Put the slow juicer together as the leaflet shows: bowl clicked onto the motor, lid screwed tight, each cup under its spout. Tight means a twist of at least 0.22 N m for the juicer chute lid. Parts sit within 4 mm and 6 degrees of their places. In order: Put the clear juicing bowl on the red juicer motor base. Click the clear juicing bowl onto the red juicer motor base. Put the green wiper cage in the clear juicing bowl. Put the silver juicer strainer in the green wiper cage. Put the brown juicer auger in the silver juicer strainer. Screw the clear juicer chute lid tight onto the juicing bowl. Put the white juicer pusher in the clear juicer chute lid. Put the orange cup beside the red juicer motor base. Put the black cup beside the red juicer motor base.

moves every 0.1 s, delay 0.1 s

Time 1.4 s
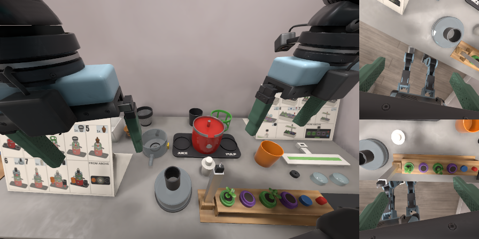C538 R551542296500600501597500522110e617487256 L468543280500600500597500522110e397503255 E487538

hold
R500497500 L500497500e500502503
R500491499e502496502 L500491499e500503507
R500483499501500500500e503490503 L500483499501500500500e501499508
R500477500e503483501 L500477500e503493507
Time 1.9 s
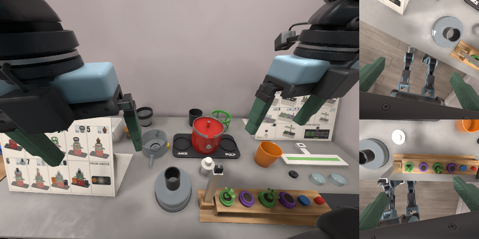C538 R550541296500600501597500522110e617488257 L467542280500600500597500522110e397506257 E487538

R500471499e501478499 L501471499e504488505
R500473499500500500500e500477498 L500473499e504486503
R500475499e500477496 L500475499501500500500e503484500
R500479500501500500500e500478497 L500480500e502485499
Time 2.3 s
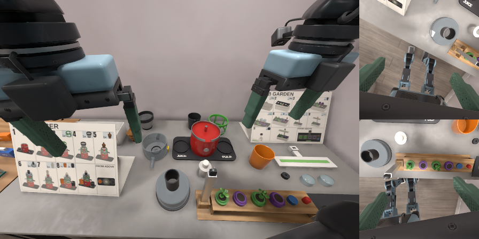C538 R550540300500600502598500522110e616490260 L467541284499600501597500522110e397512263 E487538

R500480499e500477497 L500480500e503484498
R500479500e499475496 L500479500e503483497
R500479500e498475495 L500479500e504483496
R500482500e498477496 L500482500e504487496
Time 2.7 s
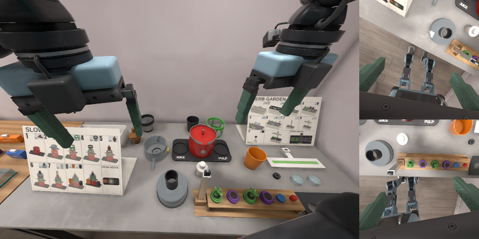C538 R548542305500600503597500522110e615491264 L465542289499600502597500522110e397516268 E487538

R500485501499500500500e497477497 L500485501e504490496
R500492502e496479499 L500492502499500500500e503494496
R500500503498500500500e497489503 L499500503498500500500e502502500
Re499499504 L499503502e501506502
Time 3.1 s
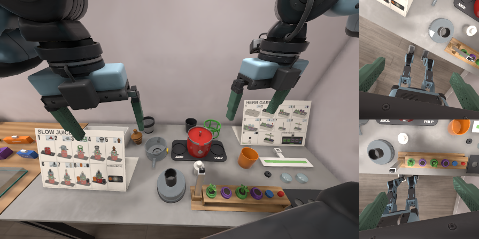C538 R547547314500600502597500522110e612491271 L464547297499600501597500522110e397521274 E487538

R500502501
R500497499501500500500
hold
R500499499 E502500
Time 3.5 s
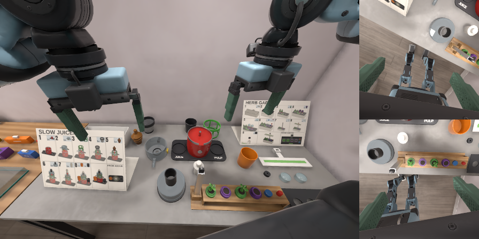C538 R547548314500600500598500522110e611491272 L463548298499600500597501522110e397523274 E487538

E518500
E548500
E581500
E605500
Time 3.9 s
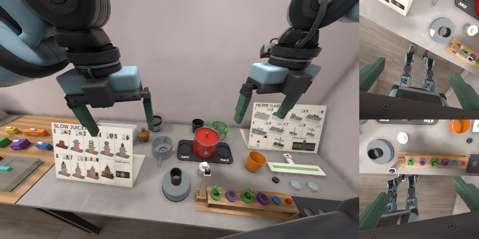C538 R556548309500600500599500512110e615491260 L471548302499600500599501512110e403523285 E493538

E612500
L500500500 E599500
E568500
hold
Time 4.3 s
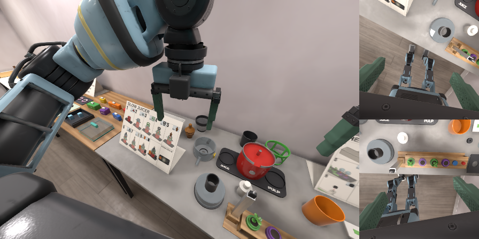C538 R585548277500600500595500467110e618491207 L506548307499600501595501467110e438523322 E519538

hold
hold
hold
hold
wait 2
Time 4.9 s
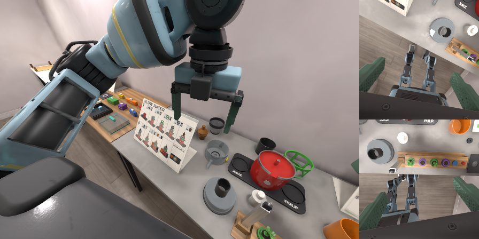C538 R589548269500600500591500460110e616491197 L513548306500600501592501460110e446523327 E523538

B501498497
B503494490
B506488481
B510482471
B513477463
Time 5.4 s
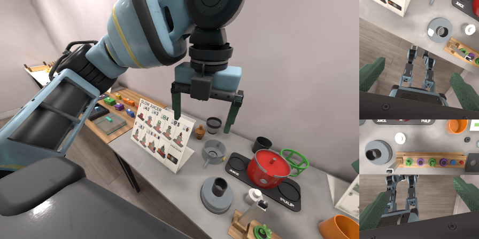C538 R589547269501600500591500460110e617491196 L513548306500600501592500460110e448523327 E523538

B514473456
B516469450
B517466445
B518464442
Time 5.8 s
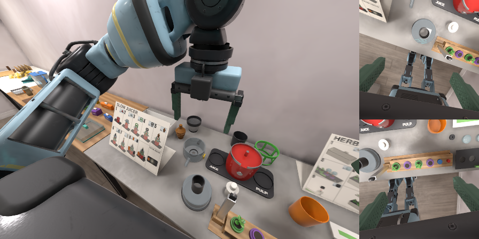C538 R589547269501600500591500460110e616491197 L513548306500600500592501460110e446523326 E523538

B518462440
B519462440
B519463441
B518465443
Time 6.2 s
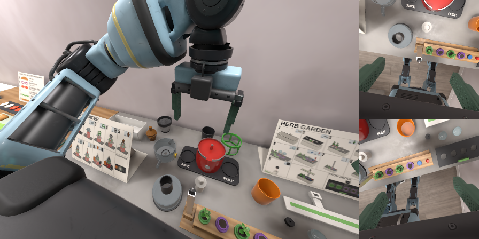C538 R589548269500600501591500460110e616491197 L513548306499600500592501460110e446523326 E523538

B516467447
B514471453
B513475460
B511480467
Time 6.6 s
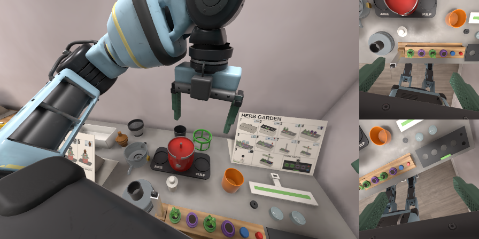C538 R589548269500600501592500460110e615491197 L513548306499600501592501460110e445523326 E523538

B508485476
B505490484
hold
hold
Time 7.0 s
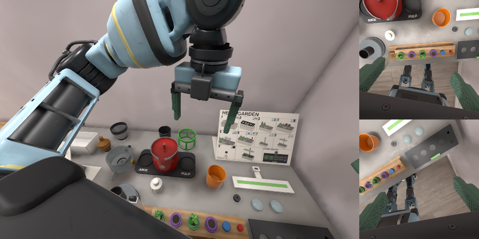C538 R589548269500600500592500460110e615491197 L513548306499600501592501460110e445523326 E523538

hold
hold
hold
hold
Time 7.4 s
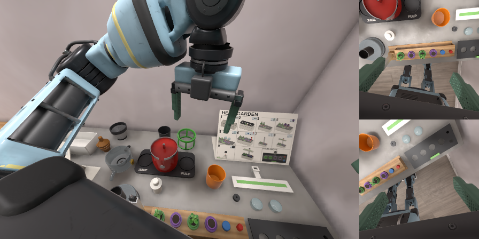C538 R589547269501600500591500460110e616491197 L513548306500600501592501460110e446523327 E523538

hold
hold
L493512502500499500495e487498500
L485524504500497500488e472495499
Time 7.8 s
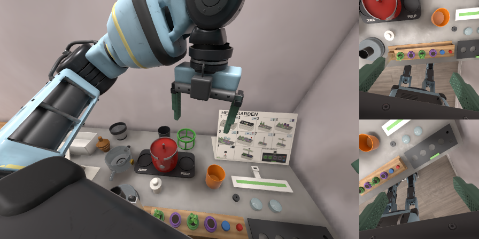C538 R589547269500600500591500460110e616491197 L513548306500600501592501460110e446523327 E523538

L473531506500493500500e458495497
L463532508500491500494e451503497
L458533509499490500500
L458535510499490500493
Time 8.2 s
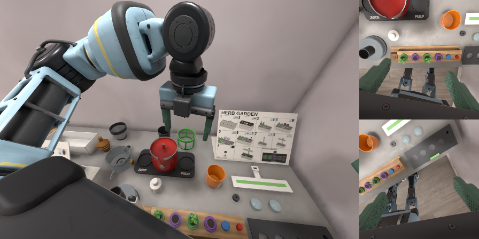C538 R589547269500600501592500460110e616491197 L502560309500600501595501468092e430522326 E523538

L459534510500490500500
L459534509500490500494
L459534510500490500500
L460533512500490500493
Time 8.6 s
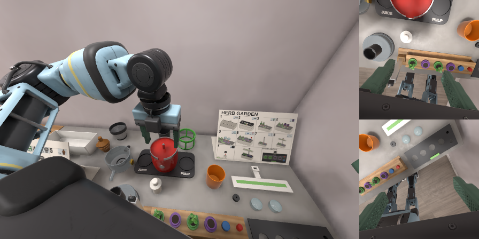C538 R589547269500600501591500460110e616491197 L487573312500600500598500480079e409532323 E523538

L461534515500490500500
L463535518500490500493
L465535521500490500500
L466535525501489501494e472513478
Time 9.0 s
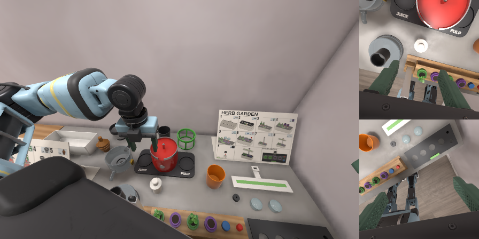C538 R589547269500600501591500460110e616491197 L468590318500600499600499497065e391542315 E523538

L469534528501489501500e478510481
L472534530500490500493e483510484
L473534532500490500500e488509488
L473534533501490500494
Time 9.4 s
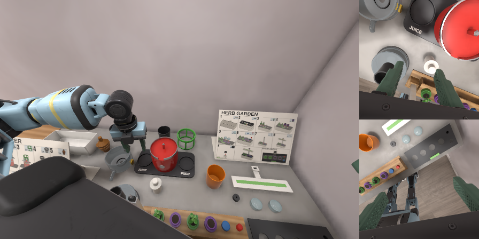C538 R589547269500600501591500460110e616491197 L454605330500600499599500513052e381548306 E523538

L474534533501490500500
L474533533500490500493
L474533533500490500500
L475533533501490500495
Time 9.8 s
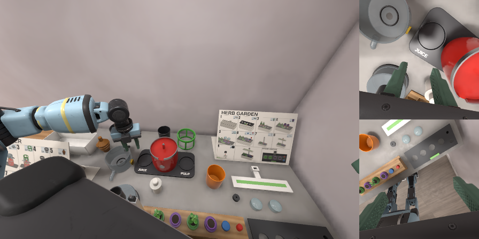C538 R589547269500600501591500460110e616491197 L442620344500600499596500527039e379551304 E523538

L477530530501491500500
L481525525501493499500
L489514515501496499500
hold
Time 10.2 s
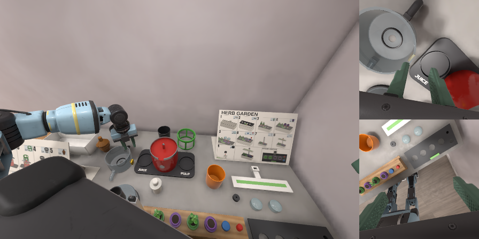C538 R589547269500600501591500460110e616491197 L432633356500600500592500539034e380555305 E523538

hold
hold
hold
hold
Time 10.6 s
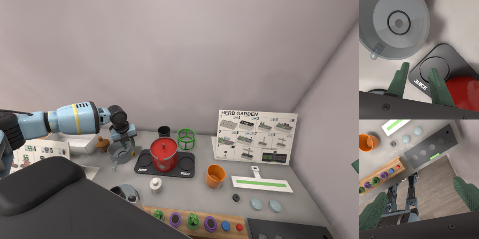C538 R589547269500600501591500460110e616491197 L431634358500600500591500541034e380555305 E523538

L498501505500504500500
L496502509500508501500
L494504513500511501500
L493504515500512500500
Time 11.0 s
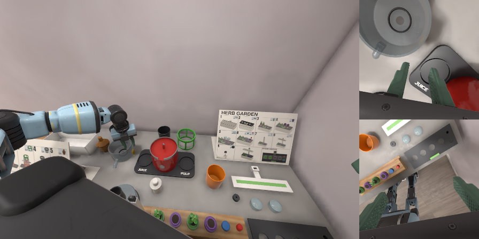C538 R589547269500600500591500460110e616491197 L430634360500600500594500535034e381555306 E523538

L493504514500511500500
L495503510500509500500e505498505
L497501505500505500500
hold
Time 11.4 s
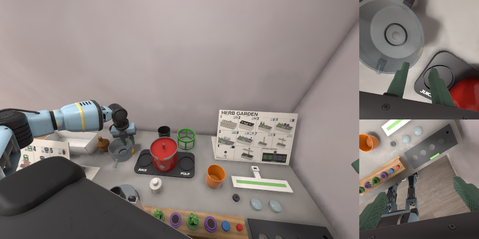C538 R589547269500600500591500460110e616491197 L427636365500600500598500520034e383555308 E523538

hold
hold
L498505508
L497509515
